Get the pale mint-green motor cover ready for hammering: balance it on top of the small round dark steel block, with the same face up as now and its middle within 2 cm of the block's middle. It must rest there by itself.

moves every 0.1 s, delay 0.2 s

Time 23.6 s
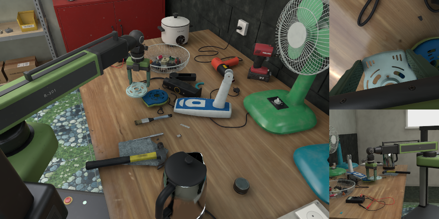C541 R468687511499600500598501481087e454620491

R544500444
R543500444
R543500445
R544500445
R544500445
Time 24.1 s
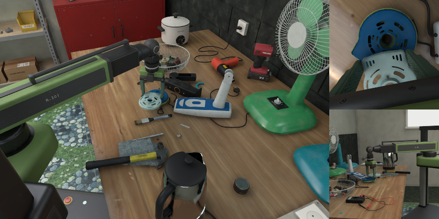C541 R487687488499600500598501481087e469620471

R544500444
R544500444
R544500444
R544500445
R544500445
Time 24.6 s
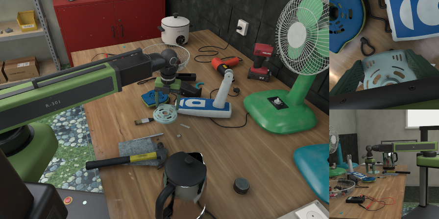C541 R508687462499600500598501481087e485620451

R544500445
R544500444
R543500444
R543500444
R544500445
